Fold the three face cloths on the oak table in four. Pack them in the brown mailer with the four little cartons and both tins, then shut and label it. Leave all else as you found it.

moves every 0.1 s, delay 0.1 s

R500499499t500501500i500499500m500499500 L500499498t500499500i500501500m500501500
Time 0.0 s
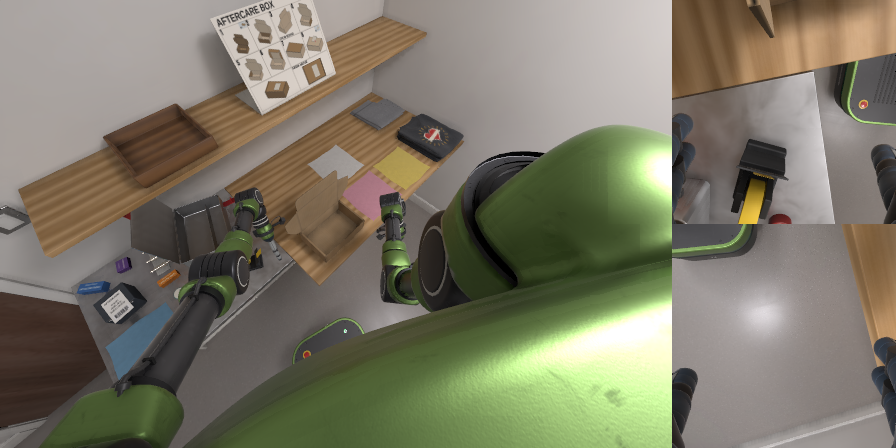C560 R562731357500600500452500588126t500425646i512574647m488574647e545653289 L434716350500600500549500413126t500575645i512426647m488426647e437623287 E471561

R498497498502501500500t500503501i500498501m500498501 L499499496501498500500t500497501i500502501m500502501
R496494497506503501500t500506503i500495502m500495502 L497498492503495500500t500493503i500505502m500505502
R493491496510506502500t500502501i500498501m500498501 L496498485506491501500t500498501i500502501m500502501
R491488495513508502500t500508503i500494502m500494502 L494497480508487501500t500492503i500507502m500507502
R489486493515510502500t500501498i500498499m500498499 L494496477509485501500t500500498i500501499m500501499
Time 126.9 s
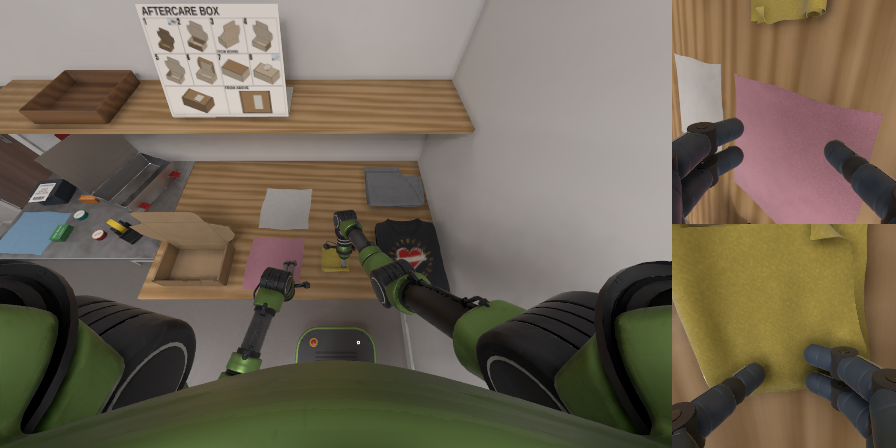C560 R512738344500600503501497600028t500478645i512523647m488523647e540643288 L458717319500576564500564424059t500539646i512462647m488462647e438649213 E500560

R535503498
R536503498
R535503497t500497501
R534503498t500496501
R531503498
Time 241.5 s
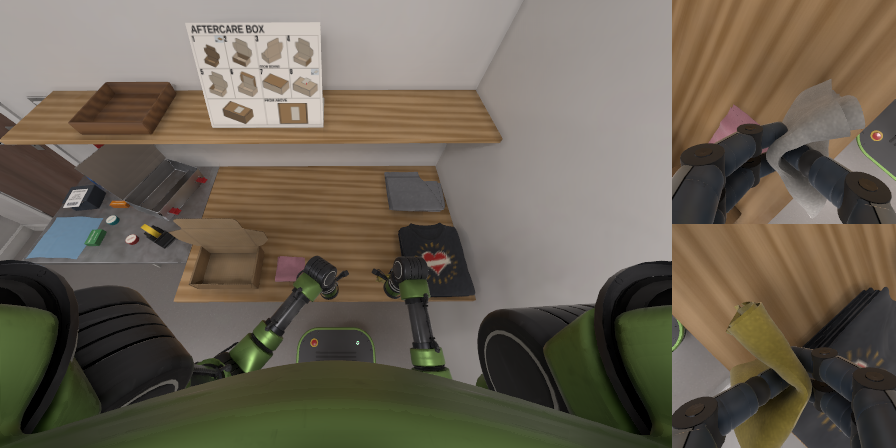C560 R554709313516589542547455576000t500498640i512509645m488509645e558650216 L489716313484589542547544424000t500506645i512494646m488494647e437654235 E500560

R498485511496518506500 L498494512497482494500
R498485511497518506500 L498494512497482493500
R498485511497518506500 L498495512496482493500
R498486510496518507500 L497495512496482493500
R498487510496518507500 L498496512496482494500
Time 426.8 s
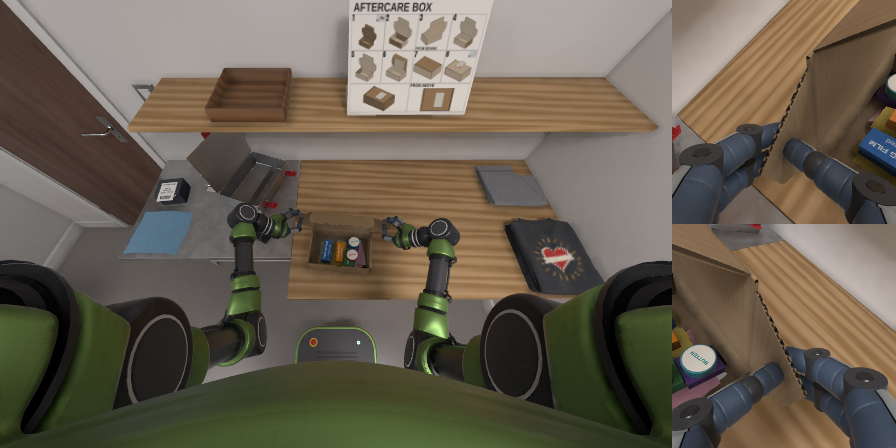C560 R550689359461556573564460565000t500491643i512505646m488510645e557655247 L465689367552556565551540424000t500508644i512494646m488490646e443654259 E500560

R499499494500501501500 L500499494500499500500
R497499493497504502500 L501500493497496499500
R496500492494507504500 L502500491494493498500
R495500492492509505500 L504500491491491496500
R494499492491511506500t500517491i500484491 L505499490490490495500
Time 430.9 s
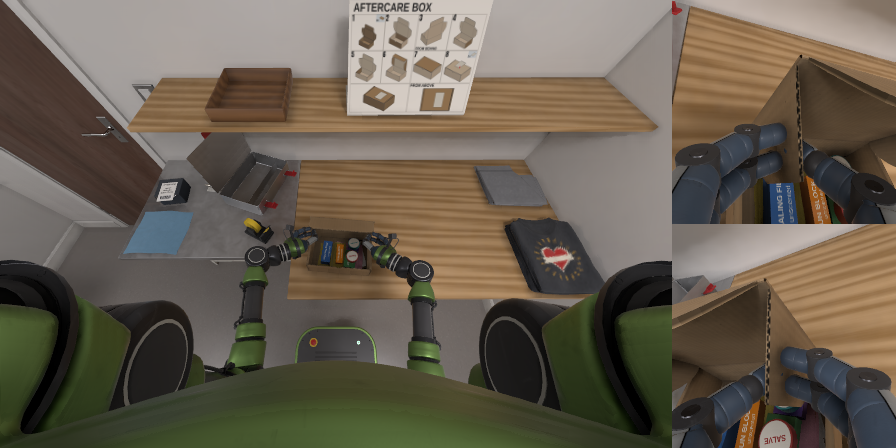C560 R535694346476546585595529511000t500490644i512506645m488507644e551650218 L477694352540546579591471471000t500509645i512494645m488493645e448653228 E500560

R497518482517498500500 L500519481517502497500
R497520483516499500500 L500521482516502497500
R496521484516499499500 L500522484516502497500
R497521486516498499500 L500523485516502498500
R498521487515498498500 L500522487515502500500
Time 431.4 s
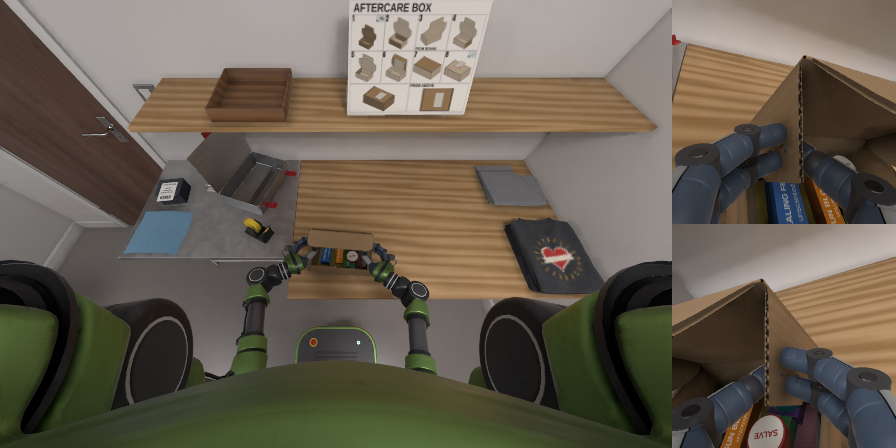C560 R535700340476526593595525518000t500490644i512506645m488507644e550650216 L476700345542526587590475464000t500509645i512494645m488492645e449653227 E500560

R499520489514497496500 L499521489514502501500
R500519491513497494500 L498520491513503504500
R501518492511496492500 L497519492512503506500
R502517494509497490500 L497518494511503508500t500478487i500518491m500510496
R502515495508497490500t500521488i500483492m500491497 L497516495509503508500
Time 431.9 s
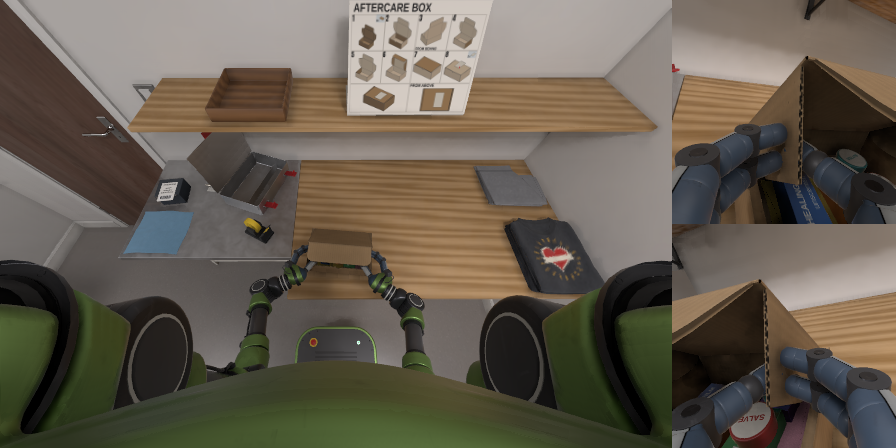C560 R535709335474506596596512525000t500491644i512506645m488507644e550652223 L474709341543506590590488457000t500509645i512494644m488493645e449654233 E500560

R501510497505498493500 L498511497506502506500
hold
hold
hold
R499500500
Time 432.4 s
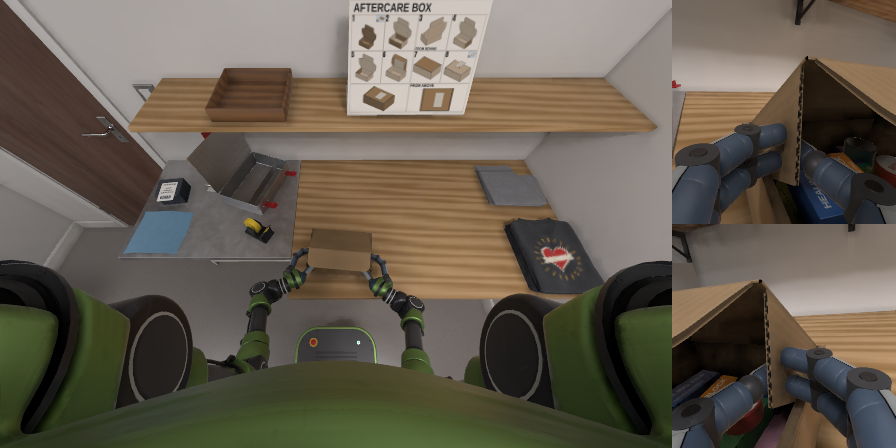C560 R536712334473502596596503527000t500491644i512506645m488507645e549652225 L473712340544502590590497456000t500508645i512494644m488492645e449654235 E500560

Rt500516491i500487494m500493497
Rt500506497i500495498m500497499
R499500499t500499500i500501500m500501500 L500501500
R500500499t500498500i500502500m500502500 L499501500
R500500498500499500500t500497500i500503500m500503500 L498501500
R500500494500495500500t500496500i500504500m500504500
R500500489500491500500t500493500i500509501m500507501 Lt500478487i500517493
R501499485500486500500i500508502m500507501
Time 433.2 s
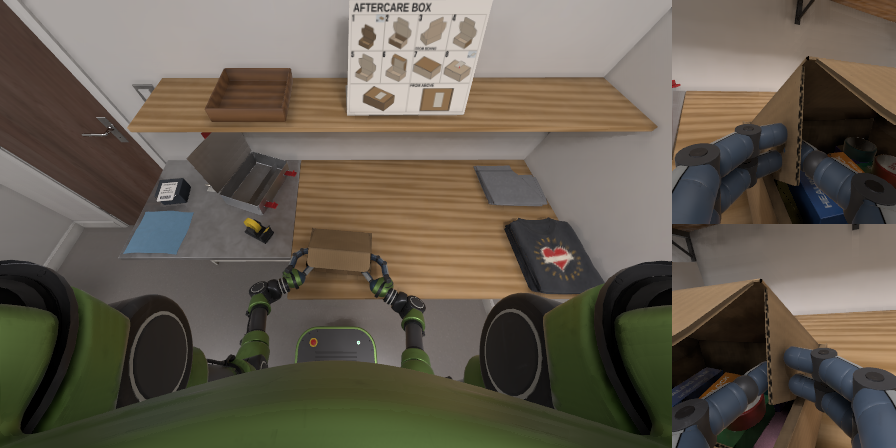C560 R536712332470502595595503530007t500486645i512509644m488511645e549652225 L473712340545502589589497455000t500509645i512494644m488493645e449654235 E500560

R502497484500483499500t500495501i500507502m500506501
R506494487499484495500i500504501
R512490490498487490500t500498501i500504501m500503501
R520485493497490485500
R526480495496491483500t500498500i500503500m500503500
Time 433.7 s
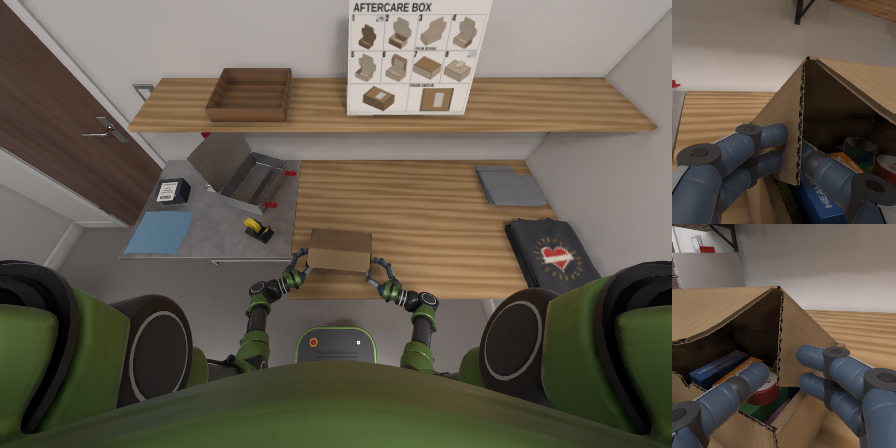C560 R538710326450507587587497550021t500480646i512518647m488518647e546653229 L473712340545502589589497455000t500509645i512495644m488493645e449654235 E500560

R523478497496493481500
R516478500496494481500t500498500i500502500m500503500
R507478503496494481500m500502500
R501477506497494481500t500498500i500502500m500502500
R498476509497494480500i500502500
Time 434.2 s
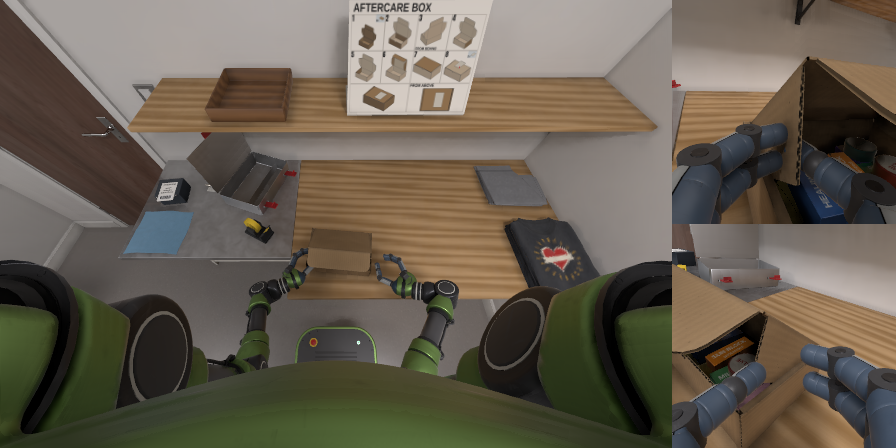C560 R546701326446527580577477560026t500478646i512521647m488521647e542652227 L473712340545502589589497455000t500509645i512495644m488493645e449654235 E500560

R497476511498494480500t500497500i500503500m500502500
R496476513497494481500m500502500
R495477514497495481500t500497500i500503500m500503500
R494478514497495481500i500502500
R494479513498495481500t500498500i500502500m500503500
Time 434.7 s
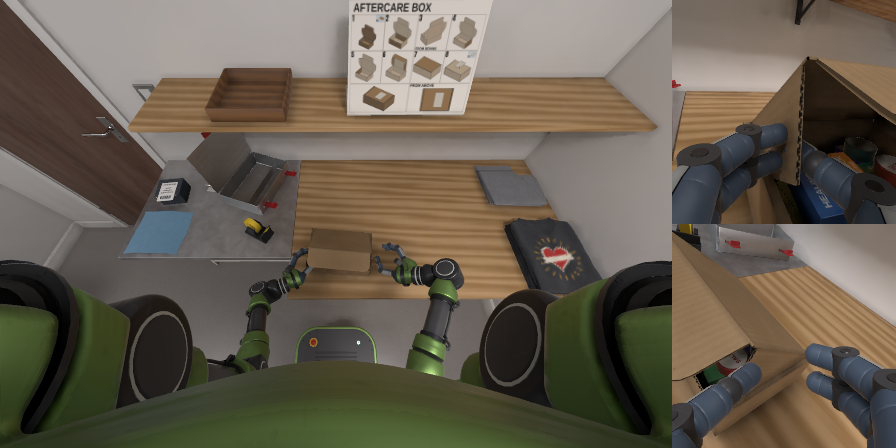C560 R544692331450546573562459567033t500474646i512524647m488524647e545652225 L473712340545502589589497455000t500509645i512495644m488493645e449654235 E500560

R493481511498494481500 Lt500477486i500516493
R492485509497494481500t500498500i500502500m500502500
R490488506498495481500
R486491503499497481500t500498500i500502500m500502500
R477494497500499481500
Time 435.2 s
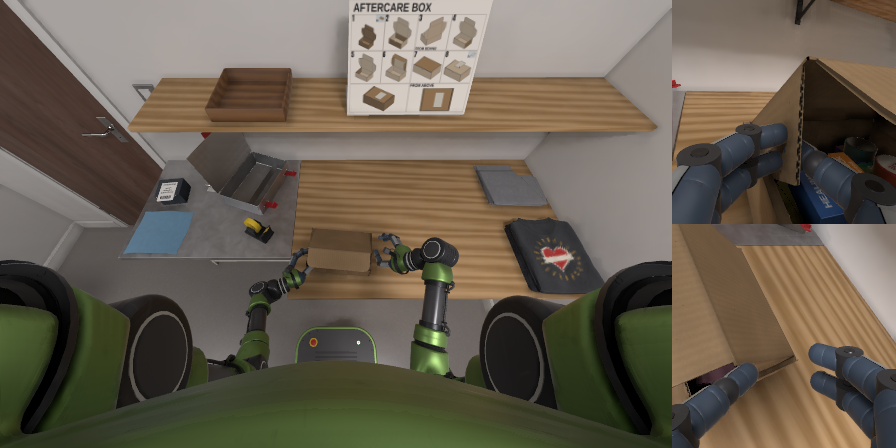C560 R541685335461562568542447573038t500472646i512527647m488527647e551653227 L473712340545502589589497455000t500509645i512495644m488493645e449654235 E500560

R467496493501501481500t500498500i500502500m500502500
R456496488503501482500
R449497486503501482500t500498500i500502500m500502500
R447498485503501483500
R449499485503501483500
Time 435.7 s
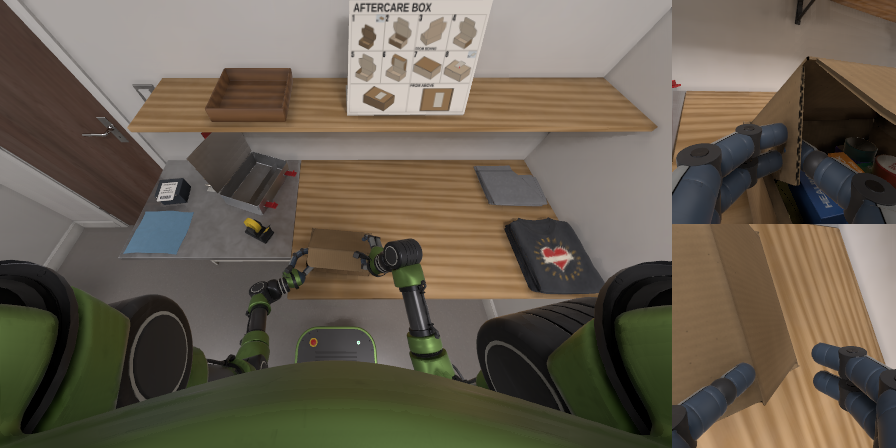C560 R523684331483569570525434571043t500469646i512529647m488530647e563652225 L473712340545502589589497455000t500509645i512495644m488493645e449654236 E500560

R452505486504499484500
R456511486504497486500
R465515488503497489500
R474513491502497492500
R485509494501498495500
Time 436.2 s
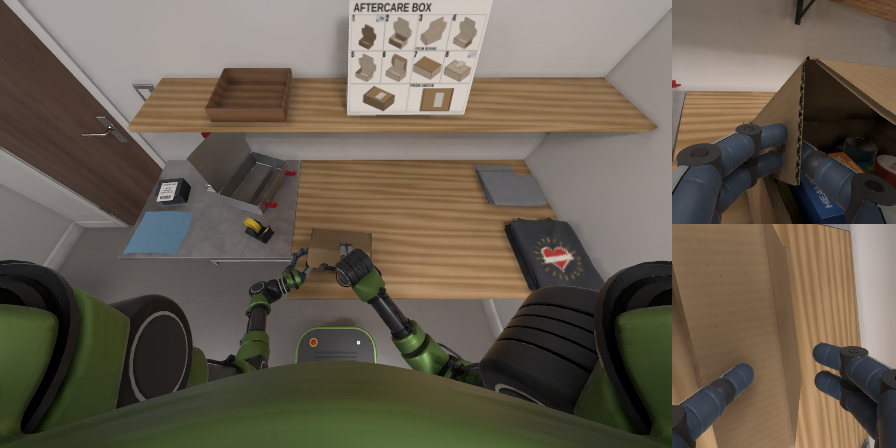C560 R507688326495568573510427568044t500469646i512530647m488530647e567653233 L473712340545502589589497455000t500509645i512495644m488493645e449654235 E500560

hold
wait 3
Lt500476485i500515494m500509497
R500500500
R500501500
hold
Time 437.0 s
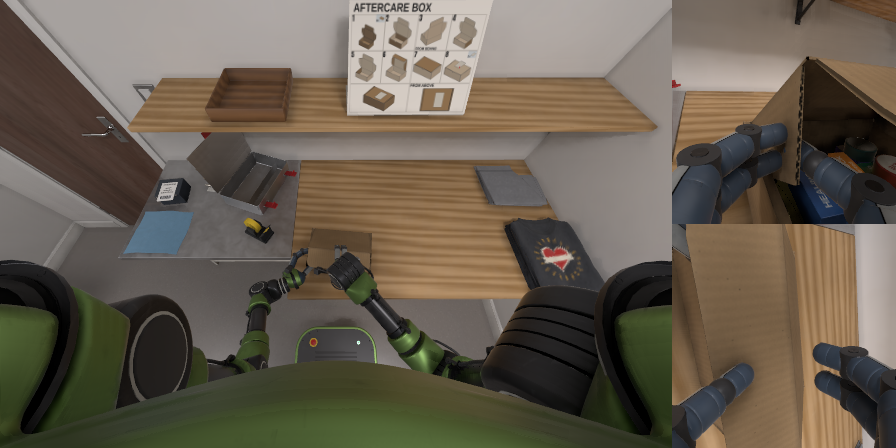C560 R504689326496568573507427568044t500469646i512530647m488530647e567654236 L473712340545502589589497455000t500509645i512494645m488493646e449654235 E500560

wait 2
Lt500482489i500511495m500507497
Lt500493497i500504499m500502499
Lt500501500i500499500m500499500
L499501499t500502500i500498500m500498500
L500501499t500503499i500496500m500496500
Lt500503499i500495500m500495500
Lt500507500i500491501m500492501
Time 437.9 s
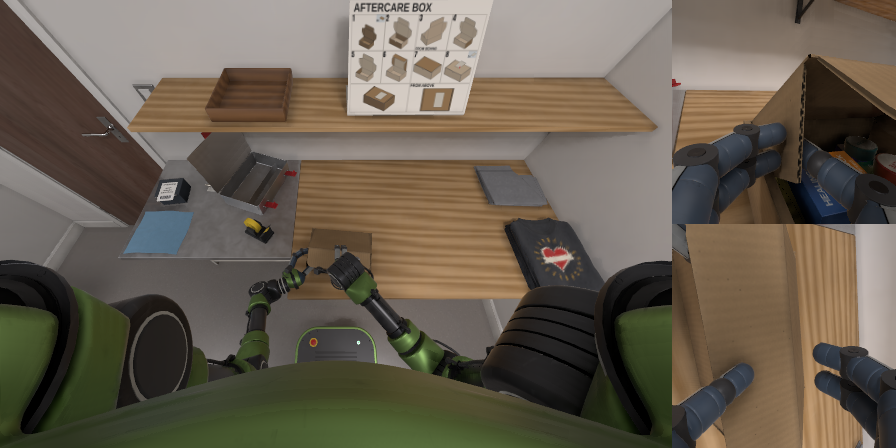C560 R504690325496568573507427568044t500469646i512530647m488530647e567654236 L473712340545503589589497455004t500513645i512492645m488490646e449654235 E500560

Li500492502
Lm500495501
Li500496501
hold
hold
L500500498500501500500
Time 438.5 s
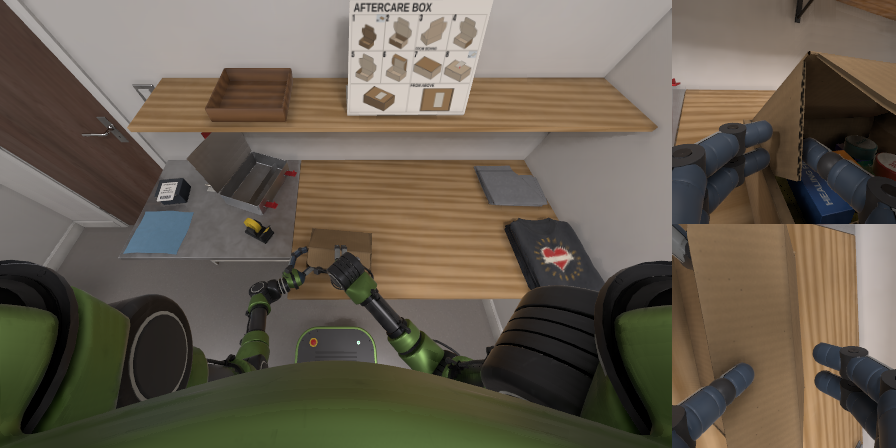C560 R504690325496568573507427568044t500469646i512530647m488530647e567654236 L473712340545503589589497455020t500519645i512482646m488483647e449654235 E500560

L499499492500504500500
L499499487500509500500
L498498484500514500500
L495497485500517501500
L485493491498516504500
